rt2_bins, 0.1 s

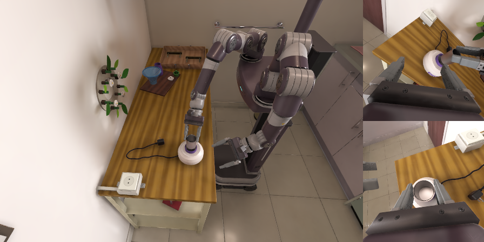R 412 307 148, 13 69 -71, 98 -18 0, 52. L 281 402 145, 80 6 -59, 32 -88 34, 94. Base. Camera 427 853 897, 4 -66 -75, -100 -5 -1

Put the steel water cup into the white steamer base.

0 128 129 124 128 129 128 136 128 128 128 128 128 128 0 128 128 128
